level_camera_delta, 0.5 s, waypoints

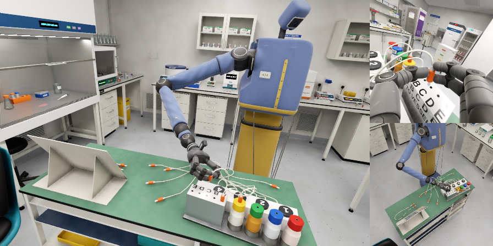R 143 514 670, 37 13 -92, -88 -28 -39, 6, tips 0 -16 158, 15 12 160, -15 14 160. Base. Camera 718, 2 38 92, 100 -6 0

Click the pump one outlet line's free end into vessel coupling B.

R517520454488507476494t500515492i500487493m500487493 B500500500
